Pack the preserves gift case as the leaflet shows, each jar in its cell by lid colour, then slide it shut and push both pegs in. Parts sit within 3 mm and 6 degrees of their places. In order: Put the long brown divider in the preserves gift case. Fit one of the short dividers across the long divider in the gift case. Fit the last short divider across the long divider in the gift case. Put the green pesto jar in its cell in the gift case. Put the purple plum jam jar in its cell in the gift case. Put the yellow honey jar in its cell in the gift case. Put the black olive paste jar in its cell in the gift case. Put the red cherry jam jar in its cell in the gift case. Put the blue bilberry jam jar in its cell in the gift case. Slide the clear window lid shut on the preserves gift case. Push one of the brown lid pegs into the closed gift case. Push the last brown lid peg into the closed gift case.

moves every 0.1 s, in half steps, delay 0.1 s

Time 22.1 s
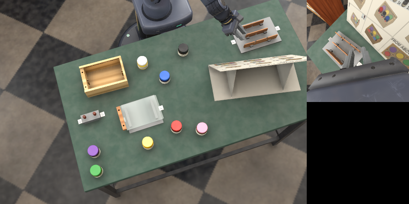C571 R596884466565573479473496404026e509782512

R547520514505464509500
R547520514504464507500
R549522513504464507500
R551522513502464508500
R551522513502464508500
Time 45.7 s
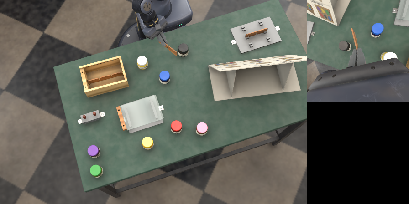C571 R492879452539583461429500429003e490778539

R393502453501528502500
R394504455501528502500
R394504455501526502500
R392506456499526502500
R392508456499526502500
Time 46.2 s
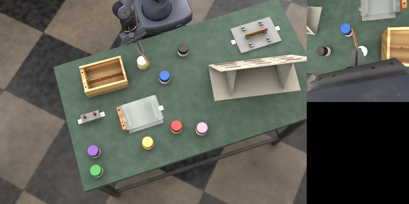C571 R464880442528584453414500449003e484778524

R392508456500526500500
R394510457500524500500
R397512458501522502500
R404510462501520502500
R425508471501516502500
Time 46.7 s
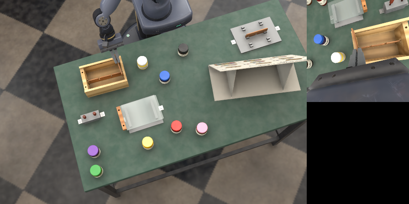C571 R435883432517584448405500468003e471781510

R451506481499510502500
R476502490498506501500
hold
R500500500
hold
hold
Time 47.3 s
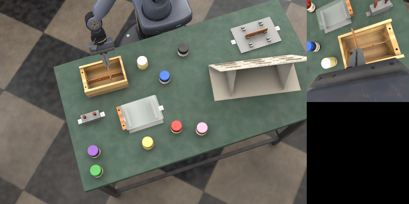C571 R429884429514583447404499473003e467782507

hold
hold
R502500501
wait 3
R501506502
R501514502
R501526502
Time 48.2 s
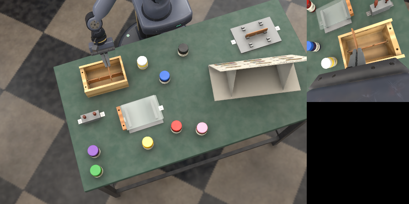C571 R429885429514583447404500473003e466782507

R500534500501500502500
R500536500
R500536500
R501532502
R501528502
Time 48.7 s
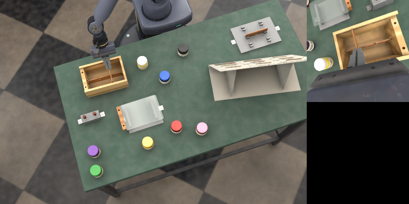C571 R429894429514584447404499473003e462785502

R501526502
R500528500
R500526500
R500522500
R501518502
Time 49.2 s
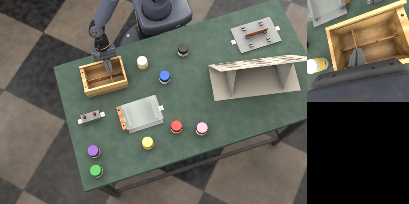C571 R429901429514584447404499473003e458787498

R500512500
R500506500
hold
hold
R501500502500500500514
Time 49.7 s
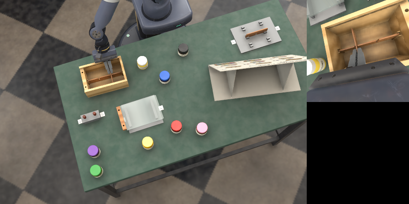C571 R429904429514584447404499473003e457788497

R500500500500500500509
hold
hold
R501486502
R501464502
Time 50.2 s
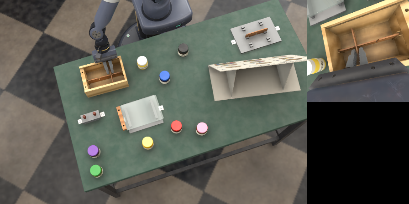C571 R429904429514584447404499473012e458787498

R500444500
R500434500
R516434506500498500500
R546446516500494500500
R573458523500488500514
